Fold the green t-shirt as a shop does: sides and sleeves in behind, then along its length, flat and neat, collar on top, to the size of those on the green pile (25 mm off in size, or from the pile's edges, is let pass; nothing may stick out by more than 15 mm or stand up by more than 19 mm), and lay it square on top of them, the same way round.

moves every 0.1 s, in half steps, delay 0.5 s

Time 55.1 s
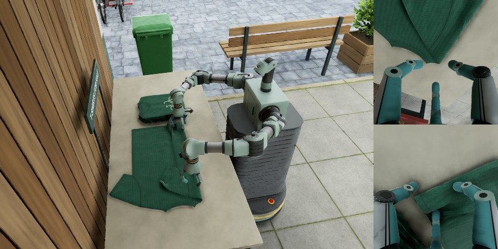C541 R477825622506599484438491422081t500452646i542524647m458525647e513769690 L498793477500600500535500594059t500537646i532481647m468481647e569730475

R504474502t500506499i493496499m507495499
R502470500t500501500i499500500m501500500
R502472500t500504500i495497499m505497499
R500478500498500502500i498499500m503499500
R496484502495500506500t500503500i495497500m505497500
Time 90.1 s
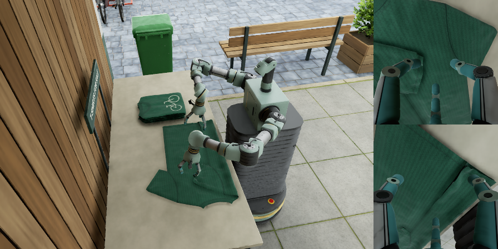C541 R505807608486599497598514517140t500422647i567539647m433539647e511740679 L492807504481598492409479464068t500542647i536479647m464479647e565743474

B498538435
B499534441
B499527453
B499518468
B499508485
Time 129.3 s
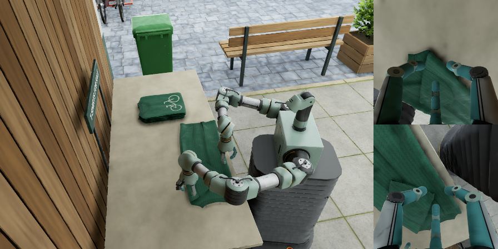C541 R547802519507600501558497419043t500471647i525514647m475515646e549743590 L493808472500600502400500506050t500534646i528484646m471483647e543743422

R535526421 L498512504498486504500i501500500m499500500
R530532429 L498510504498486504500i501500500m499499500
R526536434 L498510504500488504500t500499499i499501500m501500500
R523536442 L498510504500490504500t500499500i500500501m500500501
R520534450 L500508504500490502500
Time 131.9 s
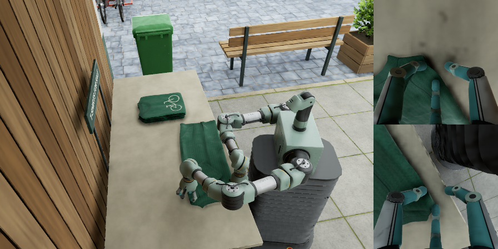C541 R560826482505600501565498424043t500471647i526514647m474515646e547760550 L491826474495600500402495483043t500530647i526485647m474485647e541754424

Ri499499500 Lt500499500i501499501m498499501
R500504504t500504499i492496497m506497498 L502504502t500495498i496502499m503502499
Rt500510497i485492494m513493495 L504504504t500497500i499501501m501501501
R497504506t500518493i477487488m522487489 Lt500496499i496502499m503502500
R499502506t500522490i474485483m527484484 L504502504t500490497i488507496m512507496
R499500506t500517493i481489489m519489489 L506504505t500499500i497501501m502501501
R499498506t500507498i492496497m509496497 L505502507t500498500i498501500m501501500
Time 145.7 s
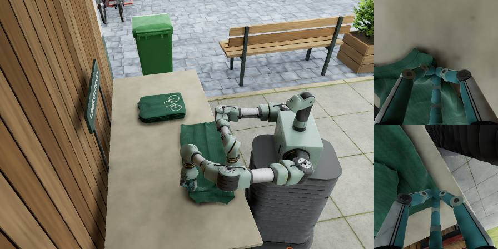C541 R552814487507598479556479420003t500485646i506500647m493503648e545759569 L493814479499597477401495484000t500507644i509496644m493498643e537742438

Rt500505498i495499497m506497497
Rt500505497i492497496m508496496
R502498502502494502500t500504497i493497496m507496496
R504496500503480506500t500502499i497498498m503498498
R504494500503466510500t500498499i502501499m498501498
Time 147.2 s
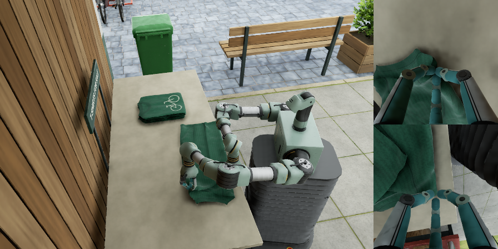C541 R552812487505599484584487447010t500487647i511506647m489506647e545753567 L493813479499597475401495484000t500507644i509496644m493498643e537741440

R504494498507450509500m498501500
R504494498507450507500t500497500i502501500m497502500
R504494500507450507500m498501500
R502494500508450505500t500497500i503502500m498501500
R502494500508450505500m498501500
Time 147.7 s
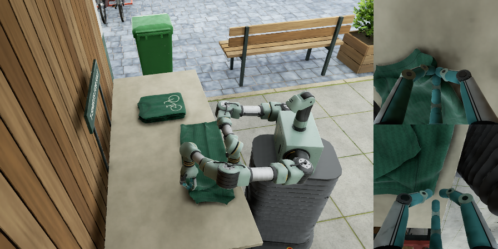C541 R553811487503599489597494478018t500483647i515509647m485508646e546748563 L493813479499597475401495484000t500507644i509496644m493498643e537741440

R502494500508450505500t500497500i503502500m497502500
R502494498508450505500m498501500
R504496498506450503500t500497500i502502500m497502500
R504496500504450502500m498501500
R504496500502448500500t500497500i503502500m497502500
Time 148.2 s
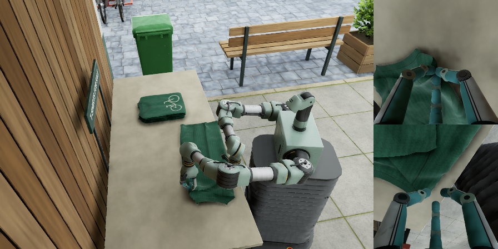C541 R553811487502600495599499512025t500479647i518510647m482510646e547743559 L493813479499597475401495484000t500507644i509496644m493498643e537741440

R502496500500448500500m498501500
R502496500500448500500t500497500i503501500m497501500
R502496500500450502500m498501500
R504496500500450502500t500497500i503501500m497502500
R504496500500450500500m498501500
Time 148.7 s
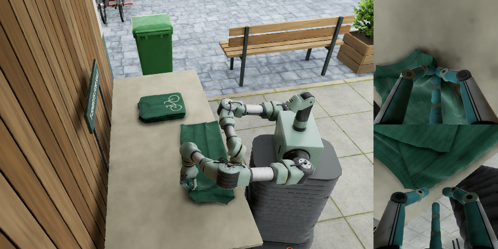C541 R553810486500600500590500545033t500476647i521512647m479512646e548739555 L493813479499597475401495484000t500507644i509496644m493498643e537741440

R504496500500448500500t500497500i503502500m498502500
R502498500500448500500
R502498500500448500500m499501500
R502498500500450500500
R504498500500450500500
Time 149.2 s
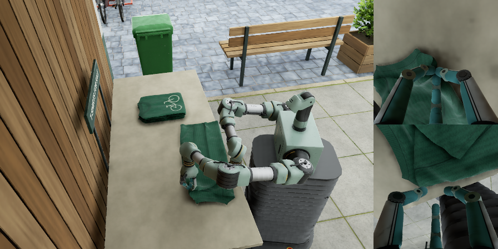C541 R553810486500600500569500573041t500472647i525514647m475514647e549737555 L493813479499597475401495484000t500507644i509496644m493498643e537741440

R504498500500448500500
R502498500500448500500
R502498500500448500500
R502498500498450500500
R502498500498450498500
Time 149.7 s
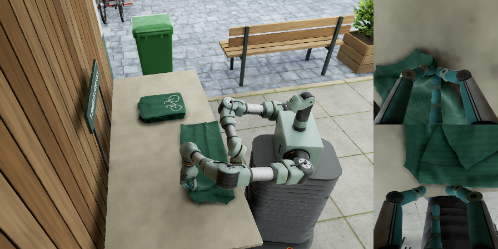C541 R553810486500600500540500592046t500469647i527516647m474516647e549736554 L493813479499597475401495484000t500507644i509496644m493498643e537741440

R502498502498450496500
R502498502500448496500
R502500500498448496500
R504500500498448496500
R504500500498448496500
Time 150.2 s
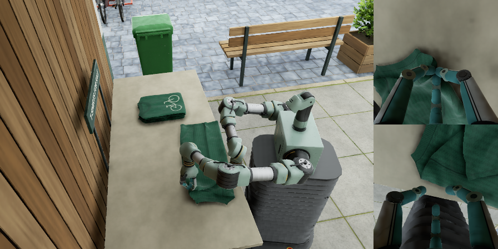C541 R553810485500600500505500600046t500469647i527516647m474516647e550734553 L493813479499597475401495484000t500507644i509496644m493498643e537741440

R502500500498450496500
R502500500499450494500
R502500500497450494500
R502500500497448494500
R502500500496448496500
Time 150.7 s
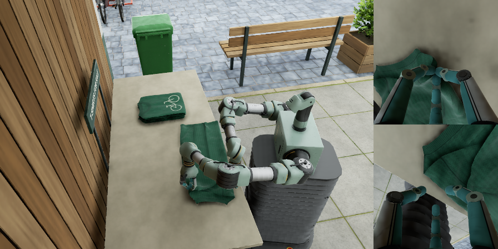C541 R553810485503600500471501596046t500469647i527516647m474516647e550734553 L493813479499597475401495484000t500507644i509496644m493498643e537741440

R502500500496448496500
R502500500496450496500
R502502500495450493500
R502502500495450493500
R504502500495448493500
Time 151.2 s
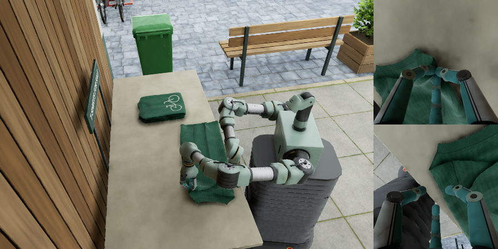C541 R553811485507600501440504580046t500469647i527516647m474516647e550735553 L493813479499597475401495484000t500507644i509496644m493498643e537741440

R502500500494448495500
R502500500494448495500
R502500500492450495500
R504502500492450495500
R504502500493450493500
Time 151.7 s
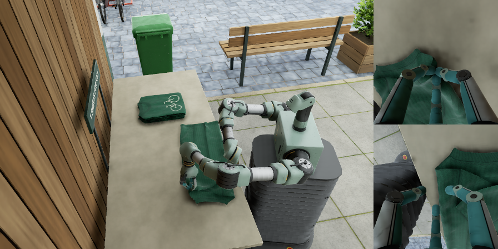C541 R553811485511599501417509555046t500469647i527516647m474516647e550736552 L493813479499597475401495484000t500507644i509496644m493498643e537741440

R502502500493450493500
R502502500493450493500
R502500500492456495500
R502500502496470498500
hold
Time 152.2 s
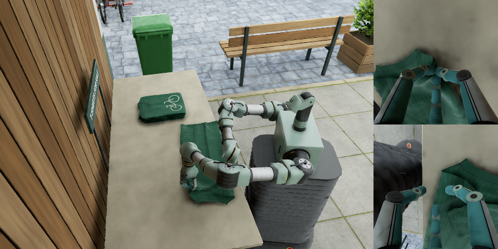C541 R553812484514599501403514522046t500469647i527516647m474516647e550737552 L493813479499597475401495484000t500507644i509496644m493498643e537741440

hold
hold
hold
hold
hold
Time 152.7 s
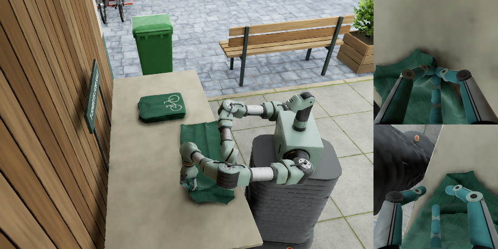C541 R553813484518598501402518493046t500469647i527516647m474516647e549738552 L493813479499597475401495484000t500507644i509496644m493498643e537741440

hold
R504496502
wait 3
R504504502
R504512502
R504520502498502500500
R506526501
R506530503
R506534501500502498500
R506534501
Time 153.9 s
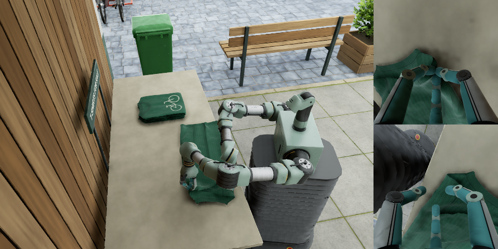C541 R554813484517598502402518492046t500469647i527516647m474516647e549738551 L493813479499597475401495484000t500507644i509496644m493498643e537741440

R506534501500504498500
R506534501
R506532503
R506528503500502500500
R504522502
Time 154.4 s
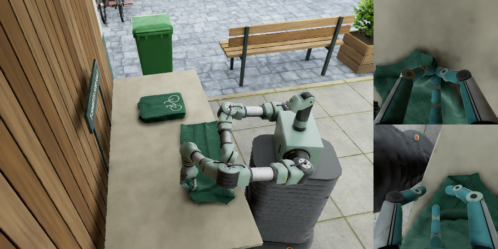C541 R554819484518598501402518493046t500469647i527516647m474516647e548742552 L493813479499597475401495484000t500507644i509496644m493498643e537741440

R504514502
R504508502
Ri500501500
hold
hold
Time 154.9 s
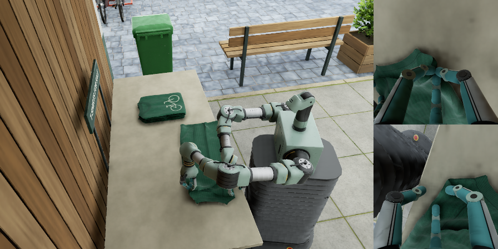C541 R555825484519598501402519495046t500469647i527516647m474516647e548746551 L493813479499597475401495484000t500507644i509496644m493498643e537741440

Rm499501501
Ri500502501
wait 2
Ri501502502
Rt500501500i501502501
R504506504t500505498i496498499m504498499
Rt500503500i497499501m503499501
R501506506t500505499i494497499m506497499
Rt500511496i486493495m513493495
R501506506t500502500i498500500m502500500
R499504506t500506499i492497498m508496498
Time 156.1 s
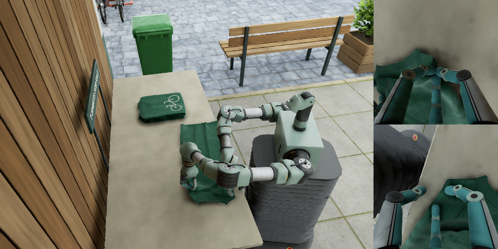C541 R555826484518598501402518495045t500470647i527515646m473515646e548747551 L493813479499597475401495484000t500507644i509496644m493498643e537741440

R499500506t500495502i505504503m495503503
R499500506t500503499i497499500m503499500
R499500506t500498502i503502503m497503503
Rt500504499i497499500m502499500
R499500506t500500502i501502503m498502503
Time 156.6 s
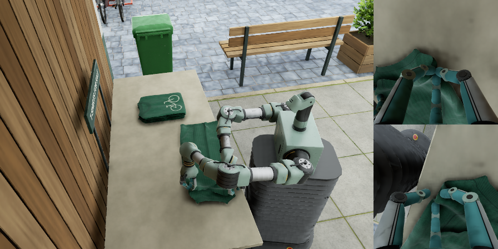C541 R555827485519598501402519495025t500478645i517509643m482510643e548748551 L493813479499597475401495484000t500507644i509496644m493498643e537741441

R499502506t500504499i495499499m504499500
R499502508t500512494i484493492m514493493
R499502508t500501499i499501500m500501501
R499500506t500504499i495498499m505498499
R500498504t500496504i505504505m495504505
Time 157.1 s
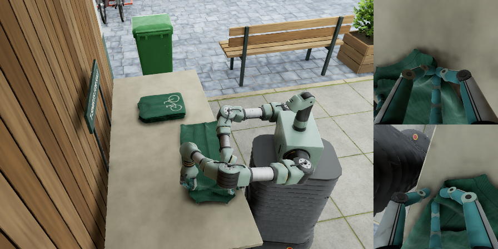C541 R554827485519598501402519495022t500480645i517508644m485508644e547748552 L493813479499597475401495484000t500507644i509496644m493498643e537741440

R500498504t500499503m496503504
R499500506t500504499i494497498m506497498
Rt500516492i481490488m518490489
Rt500499501i503503502m495504503
Ri506506504m492507505
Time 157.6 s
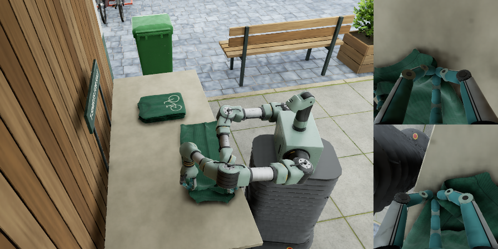C541 R553827486519598501402519495009t500485644i511505643m490505643e547748553 L493813479499597475401495484000t500507644i509496644m493498643e537741441

Rt500491504i507508504m491508505
Rt500496502i506507504m491508505
Rt500499500i506506503m491508504
R500502502i506505504m491508505
Ri506505503
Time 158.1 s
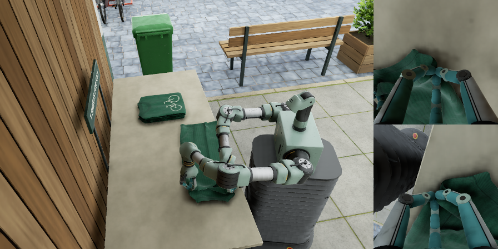C541 R553827487519598501402519495005t500489644i510504644m491503643e547748553 L493813479499597475401495484000t500507644i509496644m493498643e537741440

Rm491507504
Ri505505503
Rm491507504
hold
Rt500502499i499499499m500501500
R500506504t500507497i492495496m507496497
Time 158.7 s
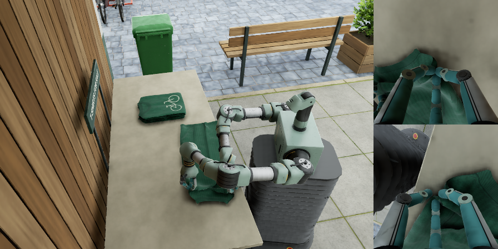C541 R553826487519598501402519495015t500483646i514508646m487507646e547747553 L493813479499597475401495484000t500507644i509496644m493498643e537741440

R499506506t500501500i498499499m501500500
Rt500507497i489494495m510495496
R501500506t500499502i500501502m499502503
Rt500501499i498500499m501500500
R499500506t500510495i485493491m513494492
R499502506t500521487i474486480m525487481
R499502506t500522486i471485476m527486477
R499500506t500518488i472487478m527487479
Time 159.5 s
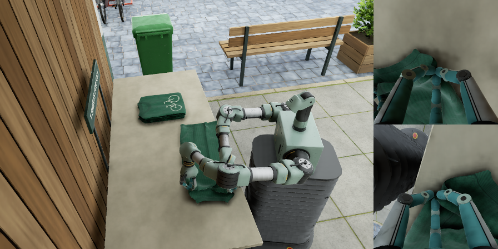C541 R553827487519598501402519495007t500488645i510505644m491504644e547748553 L493813479499597475401495484000t500507644i509496644m493498643e537741441

hold
hold
Ri472488478
hold
Rt500518488
